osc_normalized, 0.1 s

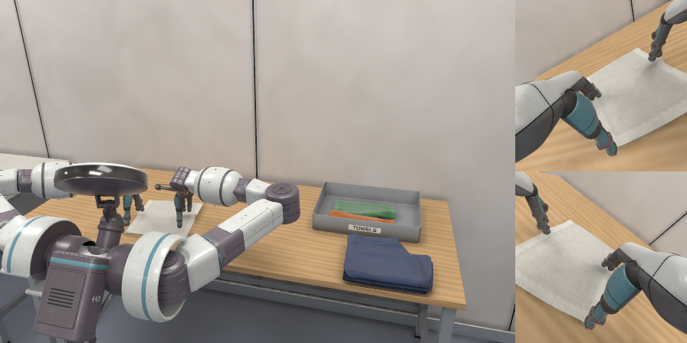R 750 61 865, -3 8 -100, 97 24 -1, 119, tips 21 -14 152, 30 129 154, 6 130 154. L 711 276 864, 1 -9 -100, -100 -8 0, 114, tips 21 10 153, 29 -122 156, 6 -126 154. Base. Camera -790 -738 1799, 88 26 -40, 28 -96 -2

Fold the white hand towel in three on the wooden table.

[-0.013, -0.006, -0.003, 0.000, 0.000, -0.007, -0.94, 0.000, 0.017, 0.002, -0.003, -0.011, 0.001, 0.000, -0.006, 0.000, -0.009, -0.001, -0.003, 0.000, 0.000, 0.007, -0.84, 0.000, -0.016, -0.001, 0.000, 0.007, 0.000, 0.000, 0.012, 0.000, 0.000, 0.000, 0.000]
